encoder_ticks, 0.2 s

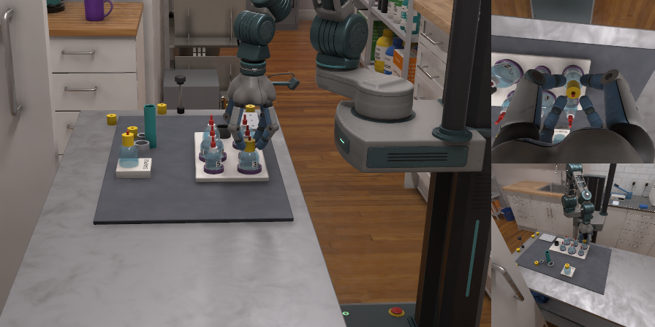R joints 56 -100 14 122 1 43 -6, 394 91 103, 2 1 -100, 65 76 2, 42, tips 0 -30 157, 30 0 157, 0 31 158, -31 0 157. Torso joints 589. Camera 539 1809 743, -7 -92 -38, -100 7 2
2682,913,2212,3431,2054,2533,1984,42,0,-30,157,30,0,157,0,31,158,-31,0,157,589

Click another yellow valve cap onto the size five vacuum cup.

2693,921,2156,3431,2054,2589,1967,42,0,-30,157,30,0,158,0,31,157,-31,0,157,589
